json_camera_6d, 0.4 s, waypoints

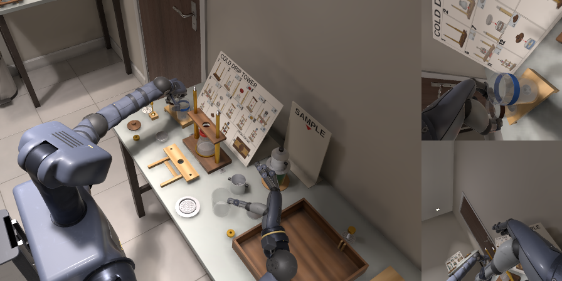R 91 113 1038, -70 -48 53, 63 -77 13, 96, tips 15 -12 123, 21 106 124, 4 106 125, -13 107 122, -28 104 102. L -162 -187 1773, -30 32 90, -78 46 -43, 47, tips 15 -14 125, 24 -77 126, 6 -76 126, -10 -40 66, -21 -39 60. Base. Camera 1251, 0 -68 -73
{"right": {"position": [0.091, 0.113, 1.038], "rotation": [-0.342, -0.423, -0.839, 0.627, -0.768, 0.132], "gripper": 0.096, "thumb": [0.015, -0.012, 0.123], "index": [0.021, 0.106, 0.124], "middle": [0.004, 0.106, 0.125], "ring": [-0.013, 0.107, 0.122], "little": [-0.028, 0.104, 0.102]}, "left": {"position": [-0.162, -0.187, 1.773], "rotation": [0.546, 0.831, -0.108, -0.781, 0.458, -0.425], "gripper": 0.047, "thumb": [0.015, -0.014, 0.125], "index": [0.024, -0.077, 0.126], "middle": [0.006, -0.076, 0.126], "ring": [-0.010, -0.040, 0.066], "little": [-0.021, -0.039, 0.060]}, "base": [0.000, 0.000, 0.000]}

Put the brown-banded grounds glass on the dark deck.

{"right": {"position": [0.091, 0.113, 1.038], "rotation": [-0.342, -0.423, -0.839, 0.627, -0.768, 0.131], "gripper": 0.096, "thumb": [0.015, -0.012, 0.123], "index": [0.021, 0.106, 0.124], "middle": [0.004, 0.106, 0.125], "ring": [-0.013, 0.107, 0.122], "little": [-0.028, 0.104, 0.102]}, "left": {"position": [-0.162, -0.194, 1.766], "rotation": [0.546, 0.831, -0.108, -0.781, 0.457, -0.425], "gripper": 0.030, "thumb": [0.017, -0.038, 0.120], "index": [0.023, -0.065, 0.123], "middle": [0.005, -0.066, 0.122], "ring": [-0.010, -0.040, 0.061], "little": [-0.020, -0.039, 0.056]}, "base": [0.000, 0.000, 0.000]}
